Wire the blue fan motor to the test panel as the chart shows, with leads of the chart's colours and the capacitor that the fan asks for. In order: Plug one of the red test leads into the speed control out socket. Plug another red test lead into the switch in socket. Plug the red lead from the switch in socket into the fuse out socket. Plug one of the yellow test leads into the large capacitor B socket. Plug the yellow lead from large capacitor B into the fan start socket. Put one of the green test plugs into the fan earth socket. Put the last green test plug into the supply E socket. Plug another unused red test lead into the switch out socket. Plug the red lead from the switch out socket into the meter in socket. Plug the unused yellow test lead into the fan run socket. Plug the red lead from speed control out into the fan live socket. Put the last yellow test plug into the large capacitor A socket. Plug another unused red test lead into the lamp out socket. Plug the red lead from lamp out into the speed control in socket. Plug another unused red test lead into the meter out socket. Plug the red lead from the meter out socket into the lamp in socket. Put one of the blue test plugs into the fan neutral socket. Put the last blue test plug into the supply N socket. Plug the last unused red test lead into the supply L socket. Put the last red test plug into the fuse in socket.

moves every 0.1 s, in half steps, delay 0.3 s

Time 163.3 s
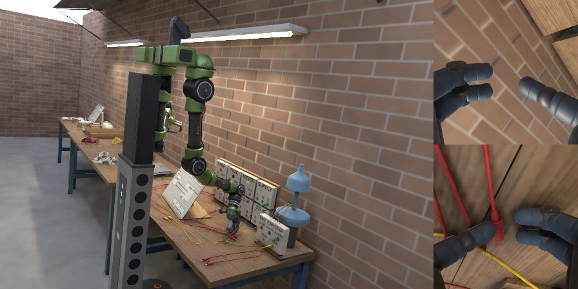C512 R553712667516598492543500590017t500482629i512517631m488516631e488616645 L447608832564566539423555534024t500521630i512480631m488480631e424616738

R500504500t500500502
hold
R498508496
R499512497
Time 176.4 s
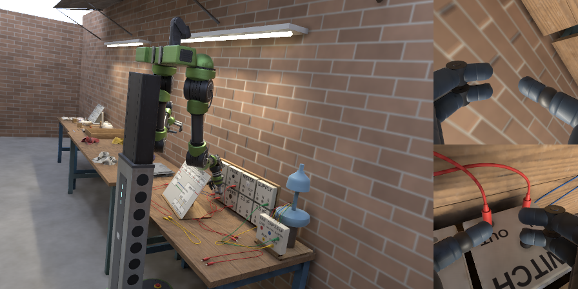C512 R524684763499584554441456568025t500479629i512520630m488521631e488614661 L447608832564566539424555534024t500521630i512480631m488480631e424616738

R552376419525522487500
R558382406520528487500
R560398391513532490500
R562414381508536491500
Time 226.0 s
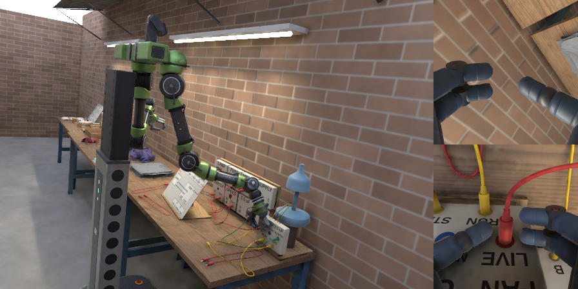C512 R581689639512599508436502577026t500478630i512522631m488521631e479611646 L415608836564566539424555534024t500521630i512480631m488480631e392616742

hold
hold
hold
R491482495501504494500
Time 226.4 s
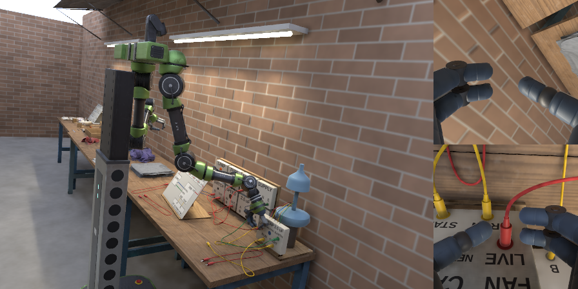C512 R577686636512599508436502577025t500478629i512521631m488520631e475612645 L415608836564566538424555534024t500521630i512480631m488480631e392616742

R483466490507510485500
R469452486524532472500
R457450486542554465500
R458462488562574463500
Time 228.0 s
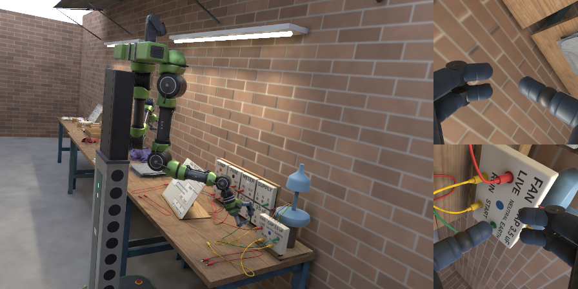C512 R565672628584551517536423552025t500478629i512520631m488520631e442616647 L415608836564566538424555534024t500521630i512480631m488480631e392616742

R464496471538554495500
R476498481524534496500
hold
hold
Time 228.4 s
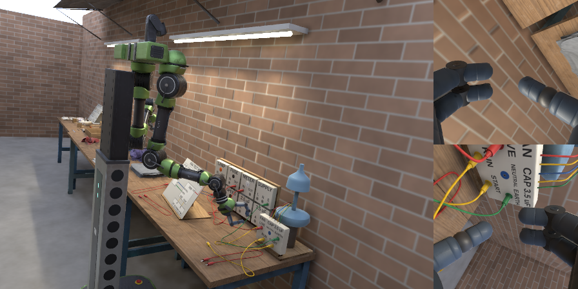C512 R559670622589544495545411511025t500478629i512520631m488520631e436615649 L415608837564566538424555534024t500521630i512480631m488480631e392616742

hold
hold
B503500500
B512501500
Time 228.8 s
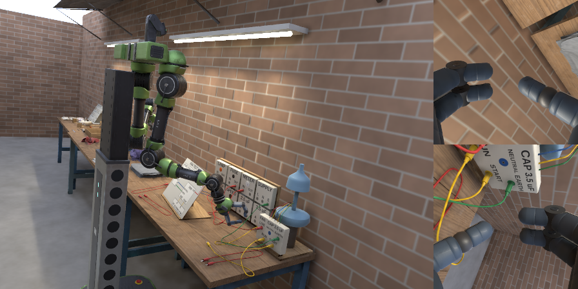C512 R558670620589544491544410503025t500478629i512520631m488520631e434615650 L415608837564566538424555534024t500521630i512480631m488480631e392616742

B520502500
B520502500
R506502506499500502500
hold
hold
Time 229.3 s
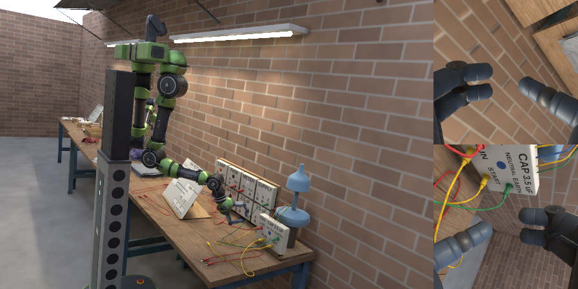C512 R561669623590543491544410503025t500478629i512520631m488520631e439615654 L418608839565566539424555534024t500521630i512480631m488480631e397616746

hold
R494498494
hold
hold
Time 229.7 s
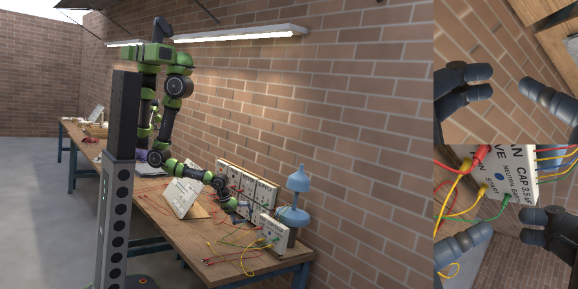C512 R563670625589544491544410503025t500478629i512520631m488520631e439614654 L421608841565566538424555534024t500521630i512480631m488480631e398616746

hold
hold
hold
hold
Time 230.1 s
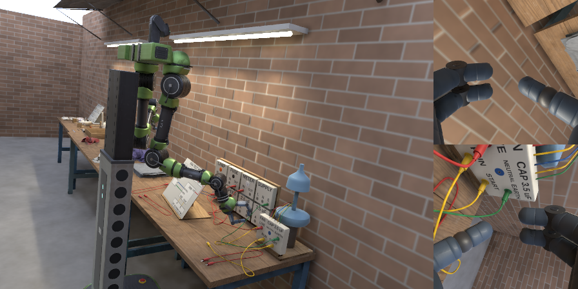C512 R563670624589544491544410503025t500478629i512520631m488520631e440615654 L421608840564566538424555534024t500521630i512480631m488480631e398616746

R490502494510514499500
R484506488522528499500
R473514483536548499500
R462518477547562500500
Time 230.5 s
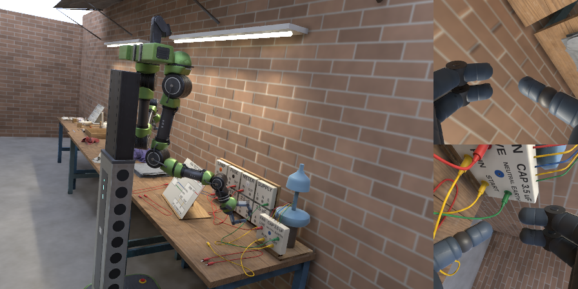C512 R563670624589544491544410503025t500478629i512520631m488520631e440615654 L421608840565566538424555534024t500521630i512480631m488480631e398616746

R452524475553572502500
R446526474556574504500
R442530476556576504500
R438534479555578506500
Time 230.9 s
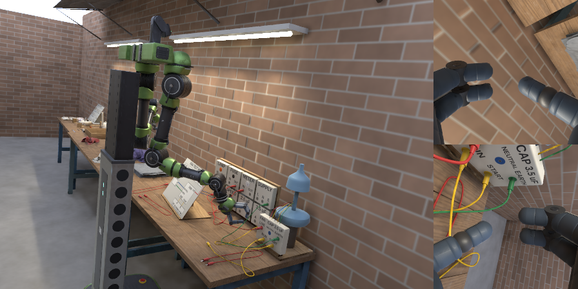C512 R559672621585547476541413473025t500478629i512520631m488520631e437614655 L421608841564566538424555534024t500521630i512480631m488480631e398616746

R436536482554578507500
R436538486555578510500
R436536489555578510500
R436536494555580513500
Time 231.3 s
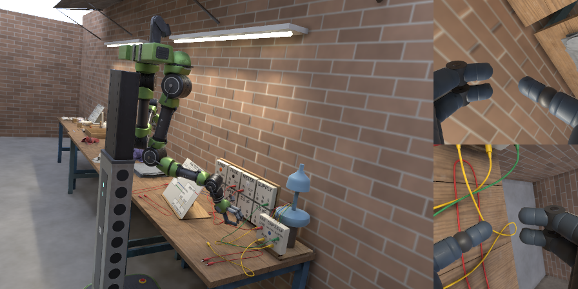C512 R549677617569560459522429433025t500478629i512520631m488520631e435613657 L421608840565566538424555534024t500521630i512480631m488480631e398616746

R437536496555580513500
R440534499555580513500
R443530501555580513500
R450526502555582513500
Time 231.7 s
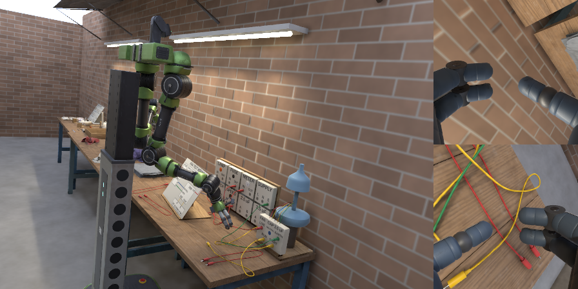C512 R538684615545577455490454412025t500478629i512520631m488520631e434613659 L421608841564566538424555534024t500521630i512480631m488480631e398616746

R457522504557584514500
R463520508559586515500
R467522515566588519500
R470526522569588521500
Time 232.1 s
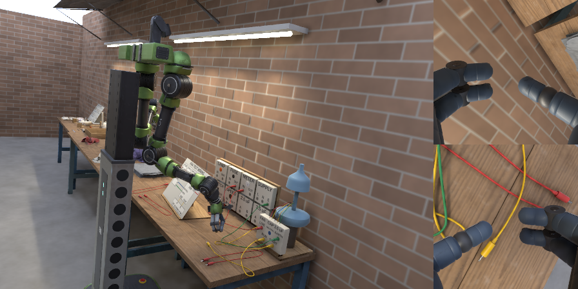C512 R528689616520592467451480415025t500478629i512520631m488520631e436613660 L421608841565566538424555534024t500521630i512480631m488480631e398616746

R473536528562574521500
R476540528549556520500
R483532520531532514500
R489518510
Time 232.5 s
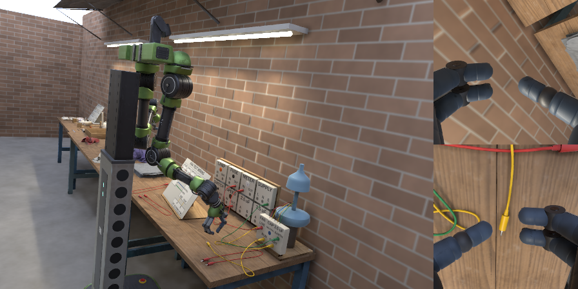C512 R522694620500600498416499446025t500478629i512520631m488520631e441614660 L421608841565566538424555534024t500521630i512480631m488480631e398616746

hold
hold
hold
R499516502t500504500i500497500m500496500
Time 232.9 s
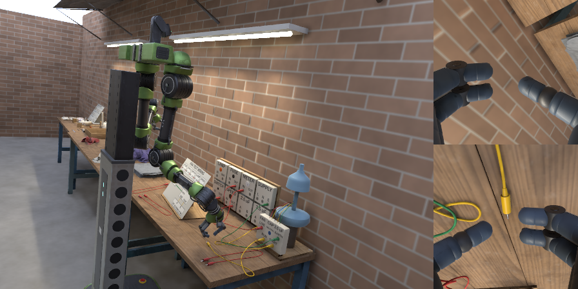C512 R520698623494598517407501463025t500478629i512520631m488520631e444615659 L421608840564566538424555534024t500521630i512480631m488480631e398616746

R498530503t500505498i500496499m500496499
R498544503497498501500t500503500i500497500m500497500
R498544503t500506497i500495498m500496498
R499542502t500499500i500500501m500500501
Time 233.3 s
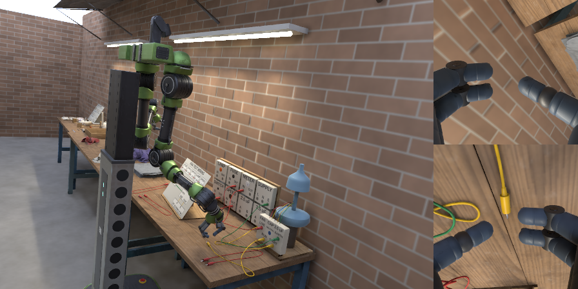C512 R520700624494598517407500463020t500481629i512518630m488518630e444615658 L421608841565566538424555534024t500521630i512480631m488480631e398616746

R500536500500500500500t500499501m500500501
R500530500m500501501
R498528499
R498526499
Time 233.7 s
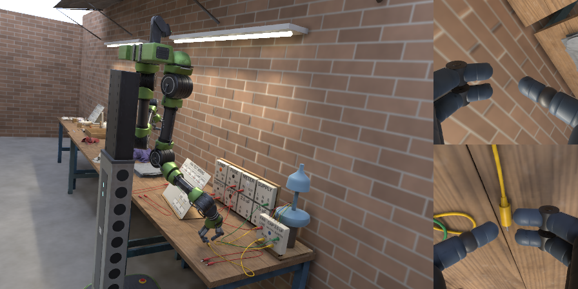C512 R519708624493599516407500462016t500483628i512516631m488516631e446615657 L421608841564566538424555534024t500521630i512480631m488480631e398616746

R498524499
hold
hold
R498504499
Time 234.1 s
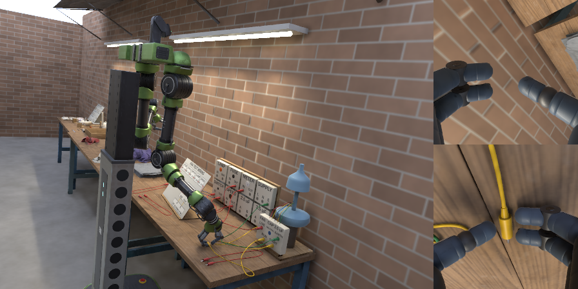C512 R519712624493599516407500462017t500482629i512517631m488517631e448615655 L421608840564566538424555534024t500521630i512480631m488480631e398616746

hold
hold
Rt500504501i500496501m500496500
Rt500505500i500495500m500495500
Rm500495500
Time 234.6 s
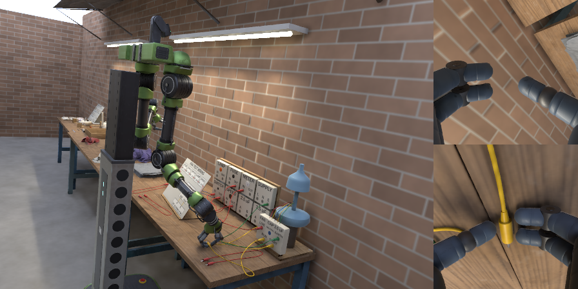C512 R519713624494599516407500462017t500482629i512517630m488517631e448615655 L420608841565566538424555534024t500521630i512480631m488480631e398616746

R498504499t500505500i500495500m500495500
Rt500500501i500496501m500499500
Ri500501500m500499499
Rt500508494i500494496m500492495
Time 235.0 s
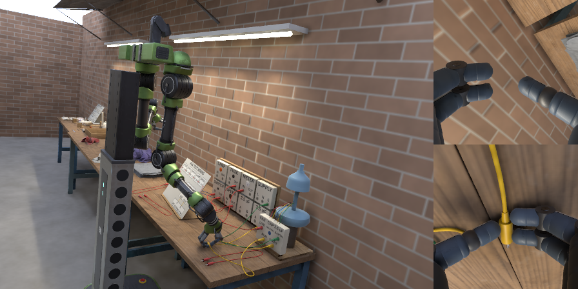C512 R520713624494599516407500462008t500487629i512512630m488512631e448616655 L421608841565566538424555534024t500521630i512480631m488480631e398616746

Rt500517487i500488492m500486491
Rt500522481i500483489m500482488
Rt500520484
Rt500517488
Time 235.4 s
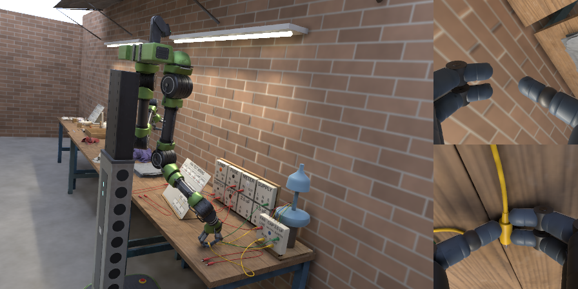C512 R519713624494599516407500462004t500489627i512511629m488511630e448616655 L421608841565566538424555534024t500521630i512480631m488480631e398616746

Rm500482489
hold
hold
hold
hold
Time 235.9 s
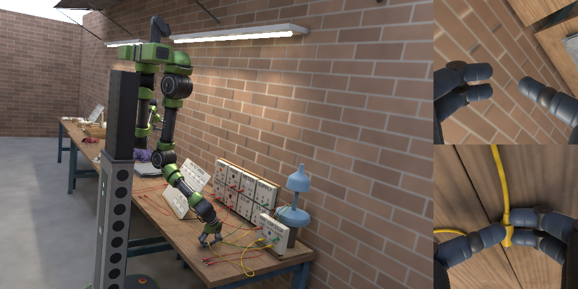C512 R519713624493599515407500462002t500492625i512511629m488511630e448616655 L421608841565566538424555534024t500521630i512480631m488480631e398616746

hold
hold
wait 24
R498498499
R498494499
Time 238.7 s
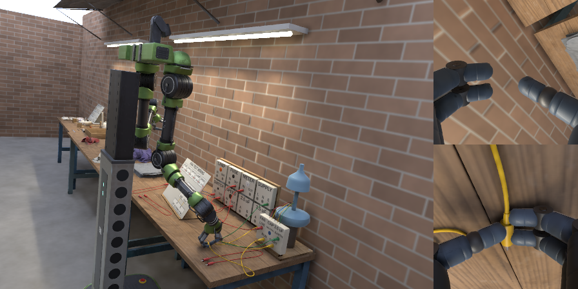C512 R519713624493599515407500462002t500492625i512511629m488511630e448616655 L421608841565566538424555534024t500521630i512480631m488480631e398616746

R498484499
R502476501500496500500
R508468514494478494500
R515464530489454491500
R518462544482432487500t500516489i500484490m500483489
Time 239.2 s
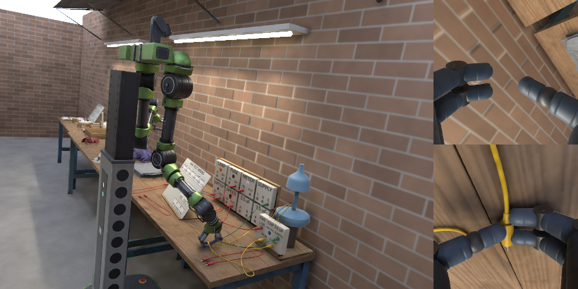C512 R519712624493599516407500462002t500492625i512511630m488511630e447615656 L421608840564566538424555534024t500521630i512480631m488480631e398616746

R522460549481420486500t500513492i500487492m500485491
R522462549479414485500i500486492
R524464545477412484500t500515489i500484490m500483490
R522470541477412484500t500517487i500483488m500481488
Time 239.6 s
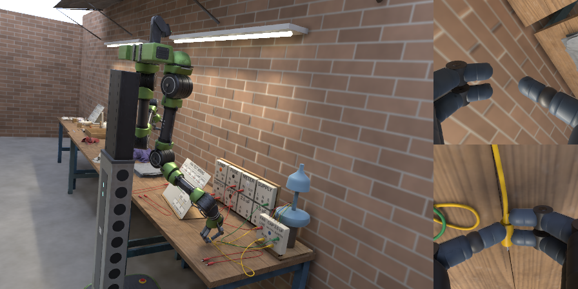C512 R522706629495600507420500439002t500492625i512511630m488511630e444615656 L421608841564566539424555534024t500521630i512480631m488480631e398616746

R522472537475412483500
R520476533475412483500
R519478530474412484500
R518482525475412487500
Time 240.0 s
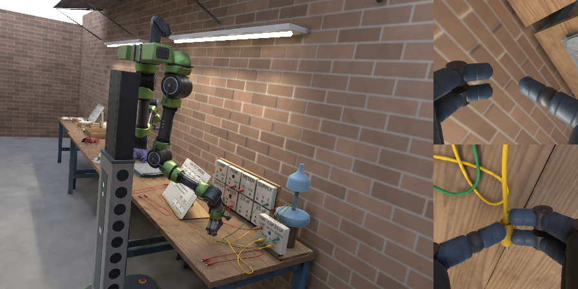C512 R526700636504600493459495409002t500492625i512511630m488511630e441615655 L421608841564566538424555534024t500521630i512480631m488480631e398616746

R517486522474412489500
R515490518473412491500
R510492518472412492500
R508494514471412494500
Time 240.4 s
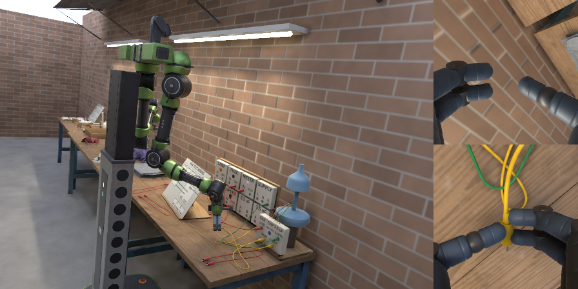C512 R530697641519597484507482402002t500492625i512511630m488511630e441615653 L421608841564566538424555534024t500521630i512480631m488480631e398616746

R506496513472412497500
R506496513472412497500
R505494515473412498500
R507492519473412498500
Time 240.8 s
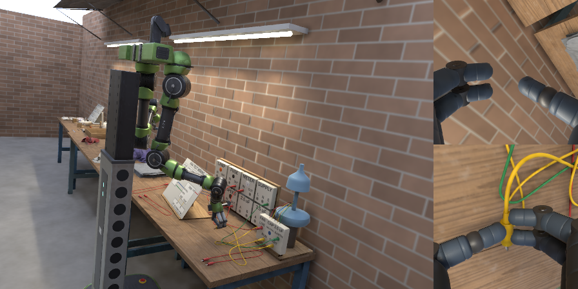C512 R532695643532593481552466422002t500492625i512511630m488511630e441615651 L421608841564566538424555534024t500521630i512480631m488480631e398616746

R509488520475410499500
R511484523475410499500
R515480525473410498500
R517474529473410495500
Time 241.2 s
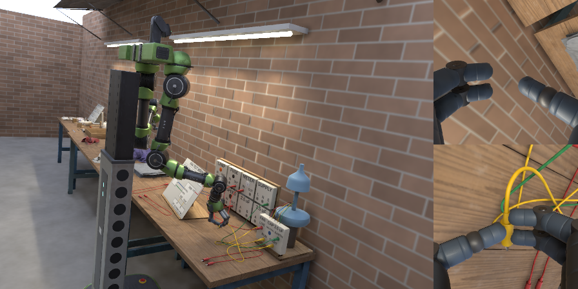C512 R533695646542590486581456462002t500492625i512511630m488511630e441615650 L421608841564566538424555534024t500521630i512480631m488480631e398616746

R522468532474408493500
R528460538474408489500
R532456543475408487500
R538456549473408486500
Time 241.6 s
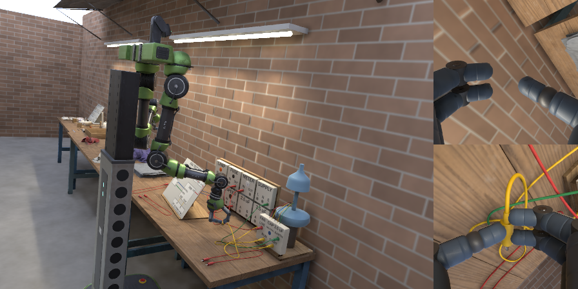C512 R536691651549587496587452514002t500492625i512511630m488511630e441615648 L421608841564566538424555534024t500521630i512480631m488480631e398616746

R544460555471408490500
R556470565469406497500
R568486572465404507500
R579516574463402515500
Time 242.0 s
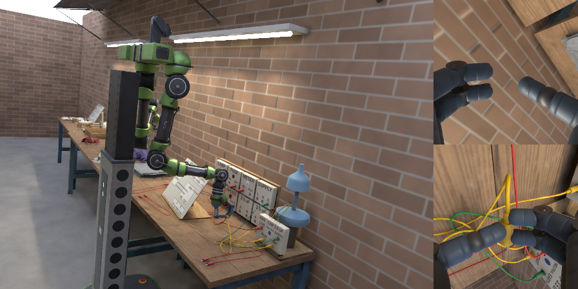C512 R542684659552584511563453562002t500492625i512511630m488511630e441615646 L421608841564566538424555534024t500521630i512480631m488480631e398616746

R585542573462402519500
R581566563464400520500
R574576552465402519500
R566574538464404518500
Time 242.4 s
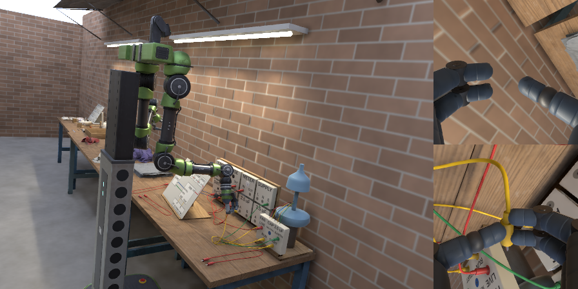C512 R553683670540589520520470593002t500492625i512511630m488511630e456616650 L421608841565566538424555534024t500521630i512480631m488480631e398616746

R559564526463410515500
R547548515467424512500
R535534507472442511500
R520518503482464506500
